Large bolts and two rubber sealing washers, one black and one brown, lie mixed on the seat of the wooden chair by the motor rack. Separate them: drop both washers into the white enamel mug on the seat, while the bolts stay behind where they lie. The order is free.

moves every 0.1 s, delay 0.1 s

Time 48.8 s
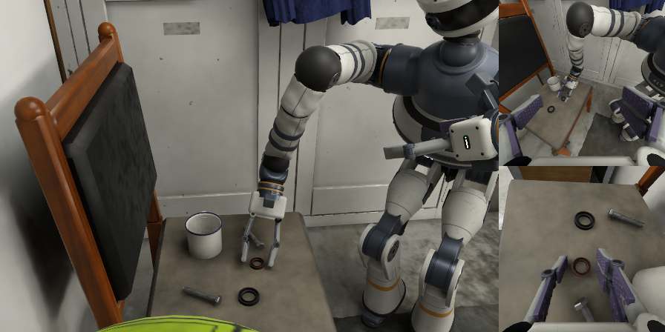C530 R505670442480577439402485513049e534563458 L566577403456548576587502549120e654572374

R500500500500500500460
R500500500500500500460
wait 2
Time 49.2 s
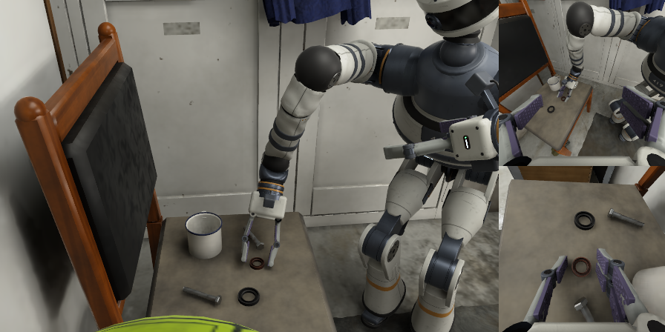C530 R505670442480577439402485513048e534564458 L566577403456548576587502549120e654572374

R500500500500500500460
R500500500500500501490
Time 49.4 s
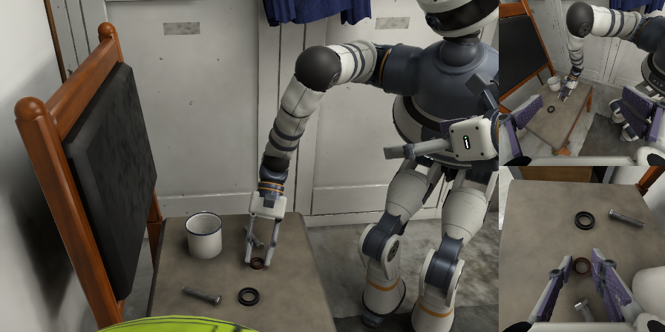C530 R505670442480577439402485513032e534563458 L566577403456548576587502549120e654572374

R500500500500500500490
R500494500500500500490
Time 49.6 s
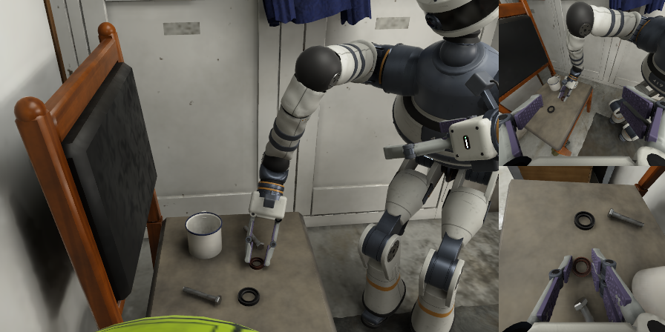C530 R505670442480577439402485513032e534564458 L566577403456548576587502549120e654572374

R499482500
R496467502500502500500
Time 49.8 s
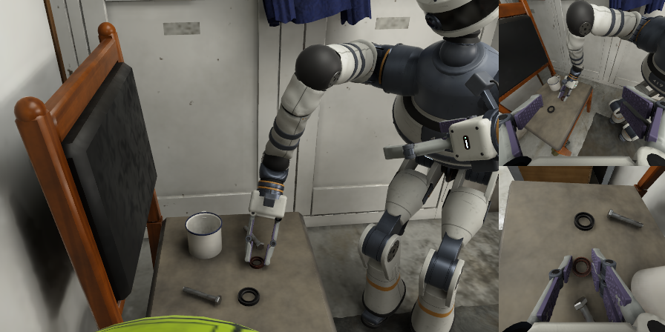C530 R505669442480577439402485513032e534563458 L566577403456548576587502549120e654572374

R491455504499506500500
R482450508499509500500
